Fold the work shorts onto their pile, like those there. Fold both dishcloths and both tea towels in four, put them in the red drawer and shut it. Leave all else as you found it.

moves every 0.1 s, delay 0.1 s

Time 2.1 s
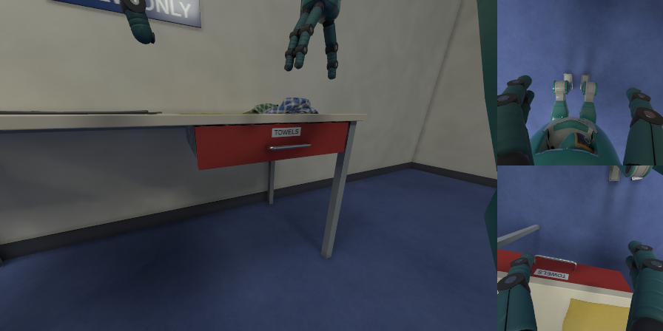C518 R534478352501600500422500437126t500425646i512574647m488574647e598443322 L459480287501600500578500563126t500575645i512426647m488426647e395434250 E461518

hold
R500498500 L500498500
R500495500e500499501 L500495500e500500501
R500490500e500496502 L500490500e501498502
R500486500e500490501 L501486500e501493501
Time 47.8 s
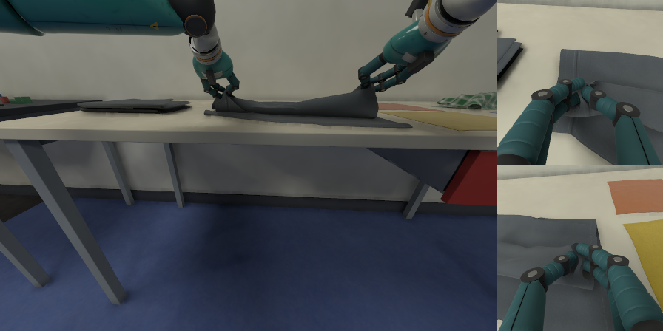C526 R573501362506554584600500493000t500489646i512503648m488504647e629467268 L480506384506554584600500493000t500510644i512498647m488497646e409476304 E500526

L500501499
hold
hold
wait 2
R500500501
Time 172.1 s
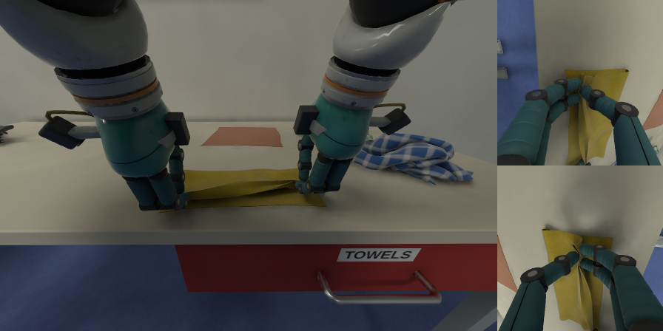C526 R524537313498594535507535407011t500485645i512513646m488513646e593451294 L471537303497594535493465593009t500515645i512488646m488488646e400467293 E500526

R499499500489500500500i500507501 L501499500489500498500i500493500m500492500
R500500500489500499500m500503500e496495501 L501500500489500498500m500497500
R499500500489499499500 L500501500489500499500
R499501499488499499500 L500501499488500499500e499496499
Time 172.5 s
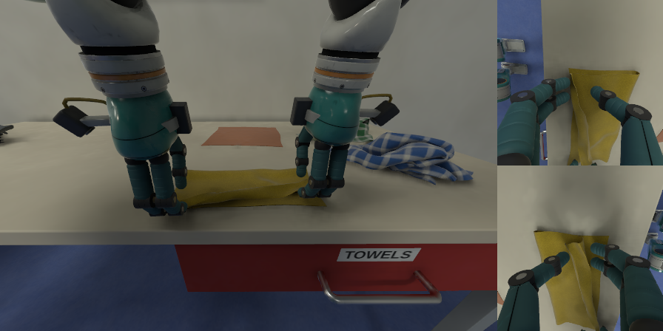C526 R524537312499598521507521402029t500476645i512522647m488523647e593450294 L472537303499598521492479598029t500524645i512478647m488477646e399466292 E500526

R500501499488500499500 L500501499488500499500
R500502499489500499500 L500502499489500499500
R500503498490500500500 L500503498489500499500
R500502499493500500500
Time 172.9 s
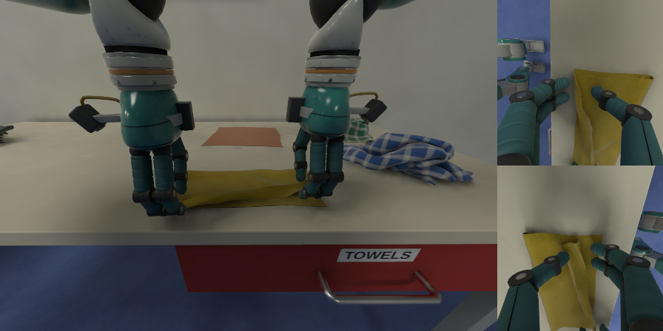C526 R524538312500600503508503400030t500476645i512523647m488523647e591451295 L472538302500600503492497600029t500524645i512478646m488477646e398466292 E500526

L500500500498501500500
L500500500
hold
R500500499 L500500499
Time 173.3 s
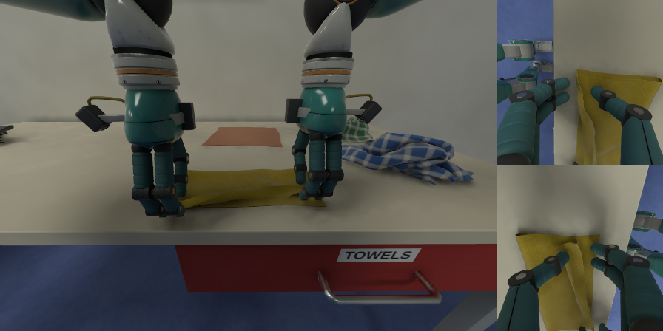C526 R524538311500600497508497400030t500476645i512523647m488523647e591452295 L472538301501600497493503600029t500524645i512478646m488477646e399466292 E500526

R501500494 L500500493
R502500487 L501500486
R502500480499500500500 L502500480499499500500
R502500476498500500500 L502500476498500500500
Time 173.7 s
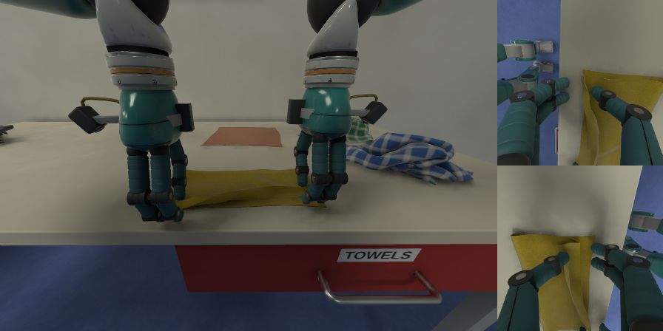C526 R524538307500600497508497400030t500476645i512523647m488523647e592452295 L472538297501600497493503600029t500524645i512478646m488477646e398467292 E500526

R502500477 L501500478498500500500
R501499481499500499500 L501499482
R501491486 L501491486
R501483490500500500500 L501483490
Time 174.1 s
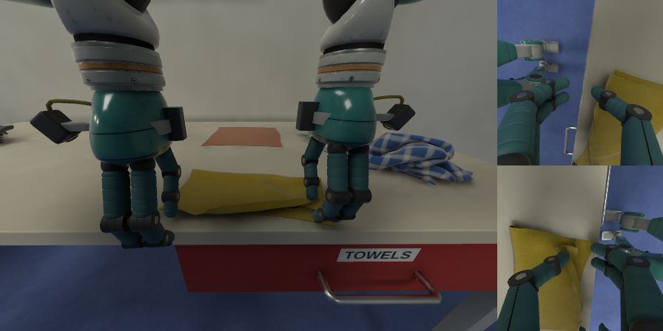C526 R525538298501600495508495400030t500476645i512523647m488523647e594450294 L473537288500600495492505600029t500524645i512478646m488477646e398467292 E500526

R500479495e503484495 L501479496501500500500
R500479501501500500500 L500479501
R500479506502500500500 L499479505502500500500
R499480509502500500500 L499480509502500500500e499483498
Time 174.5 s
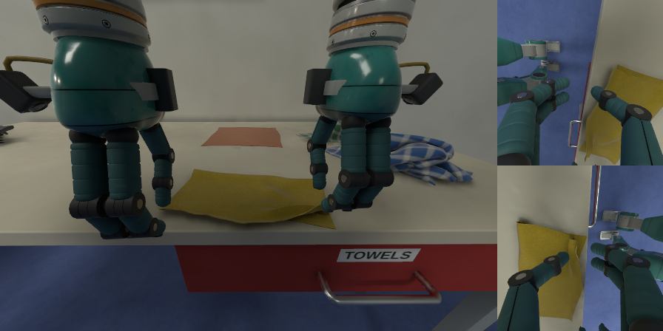C526 R525530296500600496508496400030t500476645i512523647m488523647e595445292 L473530287501600496492504600029t500524645i512478646m488477646e398463292 E500526

R499480514502500500500 L499480514502500500500
R499481517502500500500 L499481517
R499486515 L499486515501500501500
R499491511 L499491512
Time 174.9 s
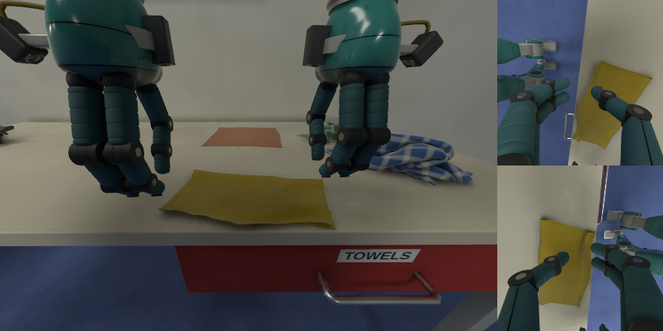C526 R525520303500600499508499400030t500476645i512523647m488523647e595441290 L472520293500600499492501600029t500524645i512478646m488477646e398456291 E500526

R499496507501500500500 L500496507
hold
R500500500
hold
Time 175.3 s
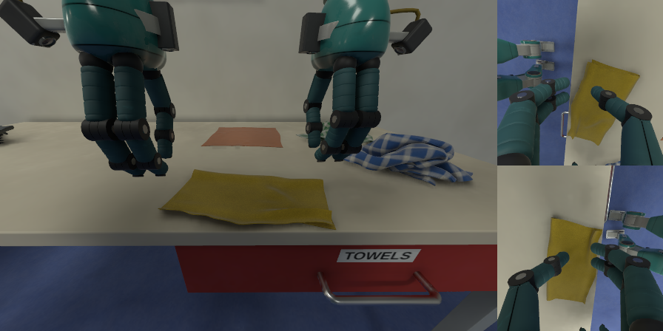C526 R524519305500600500508500400030t500476645i512523647m488523647e595441290 L472519295500600500492500600029t500524645i512478646m488477646e398455291 E500526

R500500501i500499500 Lt500499500
R496501506500496501500t500503499i500496499m500497499 L501500504501496499500t500496499i500503499m500503499
R491502512499492501500t500502500i500499500m500498500 L502501510501492499500t500499500i500500501m500500501
R485502519499488501500t500503499i500497499m500497499 L503503516501488499500t500497499i500503499m500503499
R481503525499485501500t500499501i500501500m500501500 L505504520501485498500t500501500i500500501m500500501
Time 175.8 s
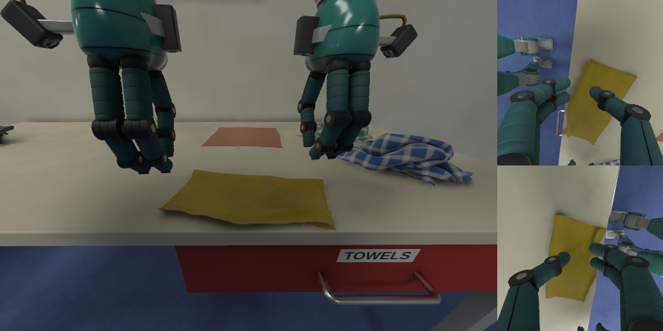C526 R522519308499600500514500401026t500478645i512521647m488521646e593442292 L473519298501600501486499599026t500522645i512479646m488479646e398455291 E500526

R480503528499484502500t500499501m500501500 L505504521501484498500
R479503528500483502500m500501501 L505504522501483498500i500499500
R479503527500483502500 L506503522501483498500
R480504527500483502500 L505503521501483498500
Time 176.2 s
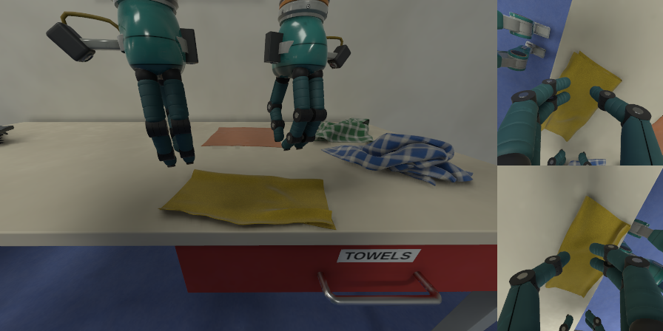C526 R514520320497600497537499407027t500477646i512521646m488522646e584446297 L475520307503600502463499593026t500522645i512479647m488478647e400457292 E500526

R480504528500483502500 L505503521501483498500m500500499
R480503528500483502500 L506504521501483498500
R480503527500483502500 L505504522502484499500
R479503527500483502500 L505503522502484499500e507499504
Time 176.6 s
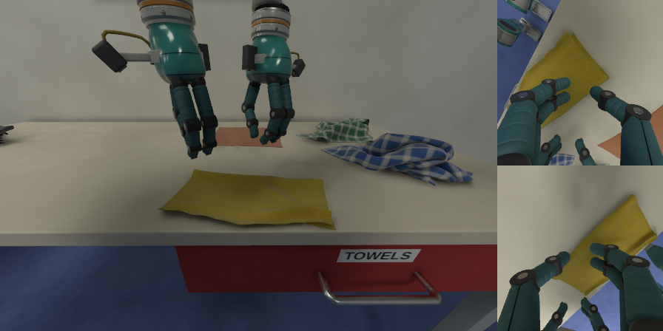C526 R504522334495600495563499422027t500477646i512521646m488522647e569453302 L478522318505600505437499578027t500522645i512479646m488479646e404460294 E500526

R480503528500483502500 L506503521501483498500
R481503527500484502500 L505503520501484498500
R485502521500488501500 L504502516501487498500
R490502513500492501500 L502502510501492499500
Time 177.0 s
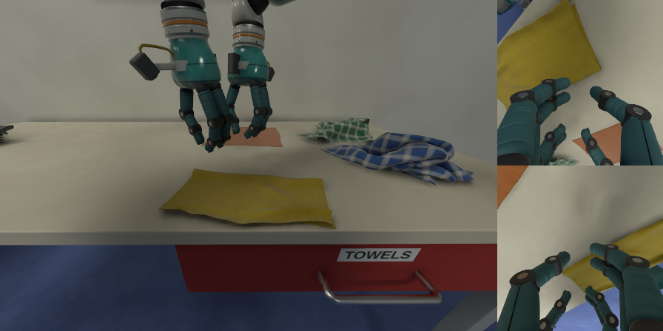C526 R496523344494600492579500438027t500477646i512521646m488522647e558457303 L480523326505600507422500562027t500522645i512479646m488479646e407459296 E500526

R495501507 L502501505501496500500
R499501502501499500500
hold
hold
